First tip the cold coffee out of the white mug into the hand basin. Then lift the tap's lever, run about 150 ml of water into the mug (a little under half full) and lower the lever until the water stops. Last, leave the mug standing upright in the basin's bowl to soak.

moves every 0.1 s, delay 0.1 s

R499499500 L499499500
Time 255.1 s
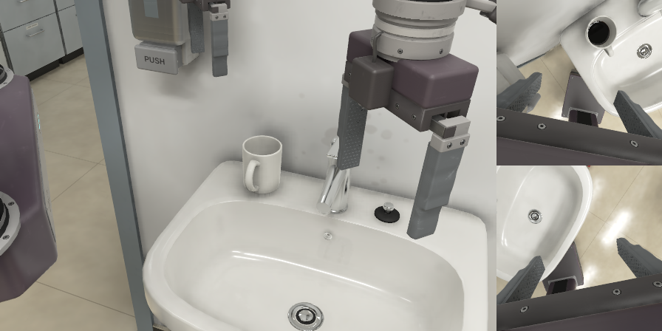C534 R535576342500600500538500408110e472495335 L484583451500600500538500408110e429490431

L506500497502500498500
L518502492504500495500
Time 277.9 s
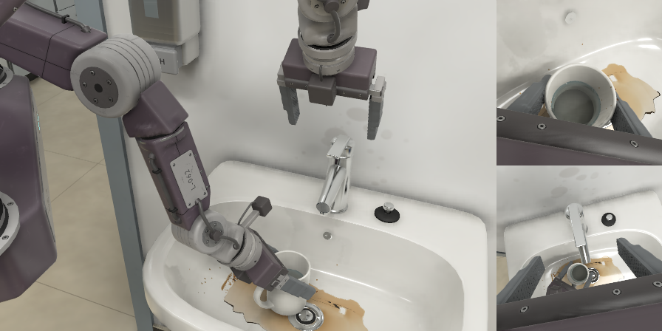C534 R534591407519588543592500461110e472499353 L525671406561572532546500411079e459564393

hold
hold
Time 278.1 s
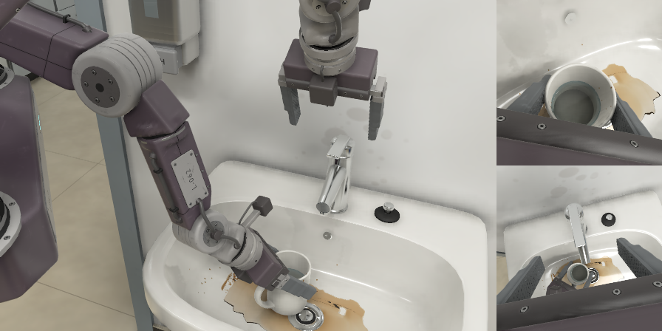C534 R534591407518588543592500461110e472499353 L525671406561572532546500411079e459564393

hold
L499499500500500500519
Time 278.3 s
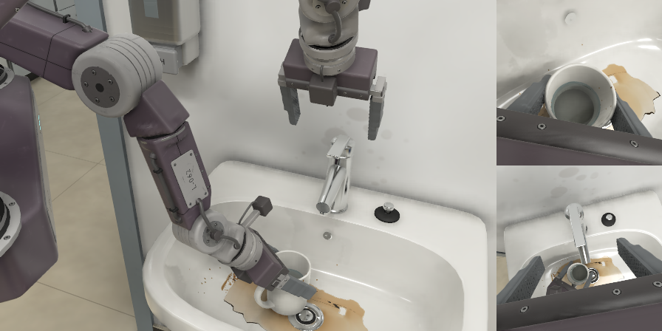C534 R534591407519588543592500461110e472499353 L525671406561572532546500411079e459564393

hold
hold
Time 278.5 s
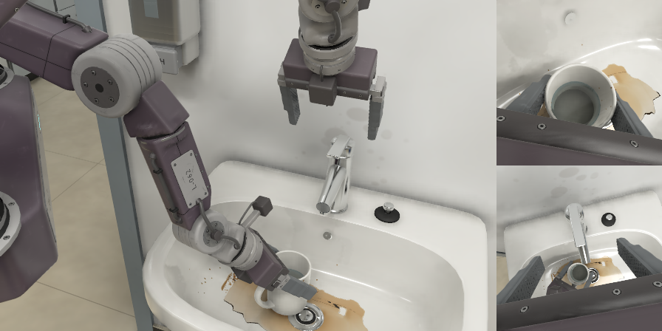C534 R534591407519588543592500461110e472499353 L526671406561572532546500411096e459564393

hold
L498498500
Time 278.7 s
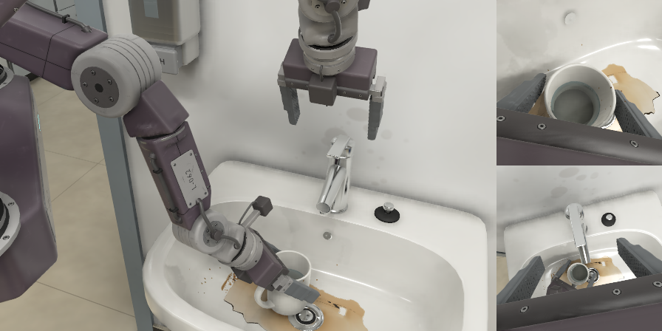C534 R534591407519588543592500461110e472499353 L525671406561572532546500411098e459564393

L495491499
L492483496
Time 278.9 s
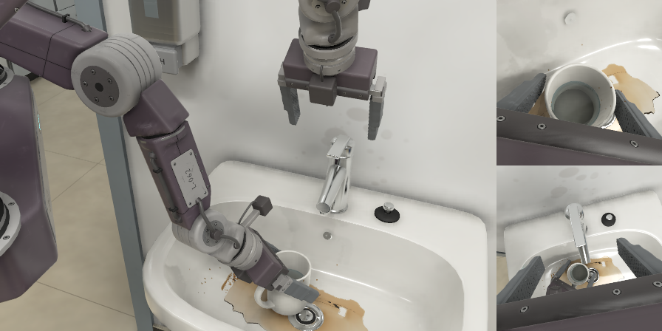C534 R534591407519588543592500461110e472499353 L525671406561572532546500411098e459564393

L487471493
L483461492500500500512
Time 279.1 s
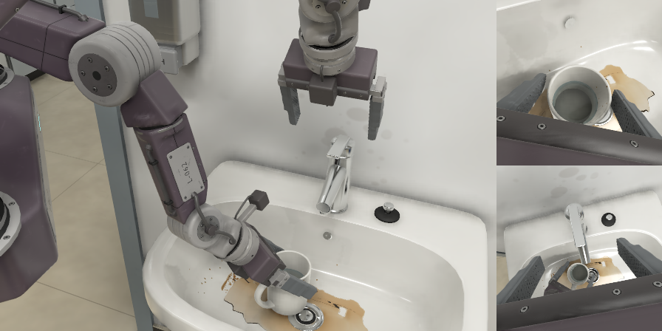C534 R534591408519588543592500461110e472499353 L523666404561572531546500411098e459559392

L482456492
L483456493
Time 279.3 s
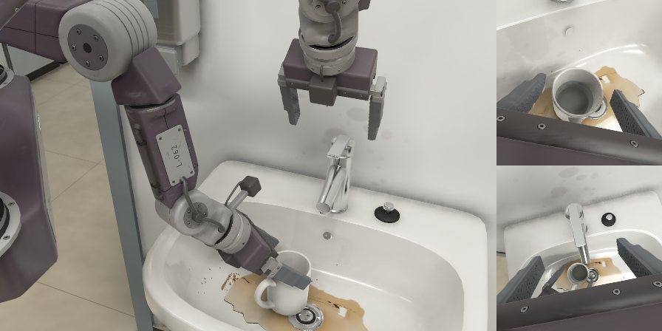C534 R534591407518588543592500461110e472499353 L520657402562572531546499411100e459550390

L485456494
L486458494
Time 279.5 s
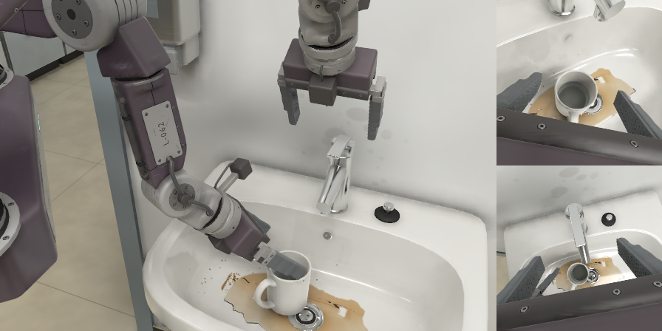C534 R534591407518588543592500461110e472499353 L516648401562572531546499411110e457540388

L488465495
L491475496
